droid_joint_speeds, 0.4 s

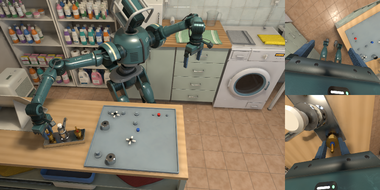R joints 64 106 -82 62 104 -79 -85, 184 -755 929, -1 0 -100, 64 -77 -1, 37. L joints 122 18 -96 69 -63 104 -127, 494 86 1192, 0 0 -100, 0 -100 0, 110. Torso joints 384. Base. Camera 1053 -779 1837, -56 48 -68, 66 75 -2

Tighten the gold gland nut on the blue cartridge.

[-0.03, 0.01, 0.02, 0.01, 0.01, 0.03, 2.06, 0.81, 0.00, -0.01, 0.00, -0.01, 0.00, 0.01, 0.00, 0.00, -0.003, 0.000, 0.000, 0.000]
